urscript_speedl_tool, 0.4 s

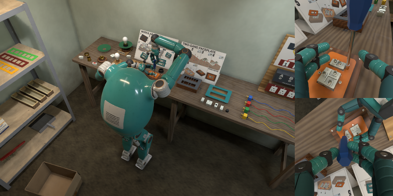R 63 1134 1490, 1 100 2, -54 -2 84, 15, tips 0 -17 145, 12 14 146, -12 15 146. L 54 1257 1506, 93 34 -10, -11 1 -99, 50, tips 0 34 145, 12 -33 147, -12 -33 147. Base. Camera 2171, 0 73 68, 100 0 0

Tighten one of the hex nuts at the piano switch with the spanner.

speedl(in_tool([0.001, -0.002, -0.001, 0.00, 0.00, 0.11]), a=5) # right
rq_move(255) # right
set_thumb([0.000, 0.000, 0.000]) # right
set_index([0.000, 0.000, 0.000]) # right
set_middle([0.000, 0.000, 0.000]) # right
speedl(in_tool([0.000, 0.000, 0.000, 0.00, 0.00, 0.00]), a=5) # left
rq_move(164) # left
set_thumb([0.000, -0.009, 0.000]) # left
set_index([0.000, 0.010, 0.000]) # left
set_middle([0.000, 0.009, 0.000]) # left
set_base([0.000, 0.000, 0.000])
